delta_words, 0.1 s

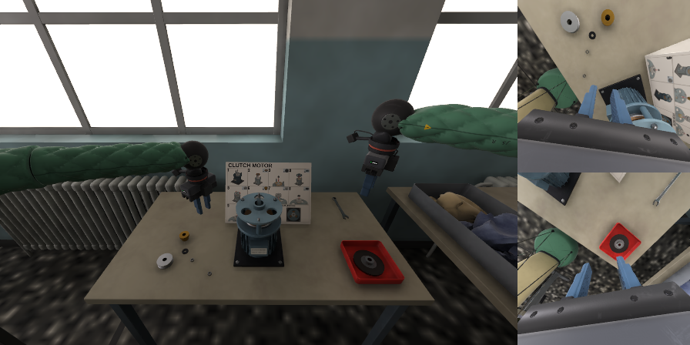R 328 337 481, 0 100 0, 64 0 77, 46. L -197 463 536, 0 100 1, 59 -1 81, 26. Base. Head 0 30. Camera 709, 0 51 86, 100 0 0

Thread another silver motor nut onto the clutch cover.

R right 0 L left 38 down 40 near 20 tipnear 1 ccw 23 B500500500 E499500
